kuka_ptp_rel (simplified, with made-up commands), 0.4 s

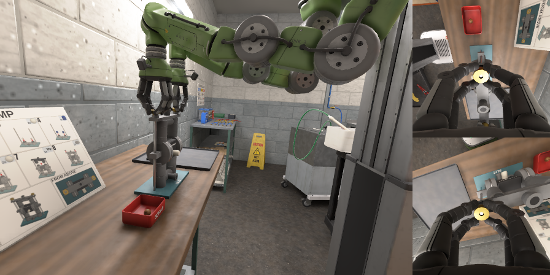R joints -5 10 77 28 117 152 48, 574 -152 276, 0 0 -100, 28 96 0, 7, tips 19 -11 146, 18 12 147, -18 13 147, -18 -13 146. L joints -18 20 70 22 122 145 -47, 582 38 275, 0 0 -100, 99 -12 0, 6, tips 18 11 147, 18 -12 146, -18 -11 147, -18 11 146. Torso joints 837. Base. Camera 334 649 318, 14 -97 -18, -99 -15 6

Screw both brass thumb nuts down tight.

R: PTP_REL {A1 -0.01, A2 0.61, A3 -3.39, A4 4.30, A5 -3.82, A6 4.38, A7 15.10}
R: GRIP(0.0)
R: SET_thumb({thumb_x 0.0, thumb_y 4.5, thumb_z -2.3})
R: SET_index({index_x 0.0, index_y -8.1, index_z -3.7})
R: SET_middle({middle_x 0.0, middle_y -8.6, middle_z -3.4})
R: SET_ring({ring_x 0.0, ring_y 8.9, ring_z -3.9})
L: PTP_REL {A1 0.23, A2 -0.20, A3 2.45, A4 -3.53, A5 2.68, A6 -3.03, A7 -16.89}
L: GRIP(0.0)
L: SET_thumb({thumb_x 0.7, thumb_y -4.7, thumb_z -1.8})
L: SET_index({index_x 0.0, index_y 7.3, index_z -2.1})
L: SET_middle({middle_x 0.0, middle_y 6.5, middle_z -2.1})
L: SET_ring({ring_x 0.0, ring_y -7.1, ring_z -2.5})
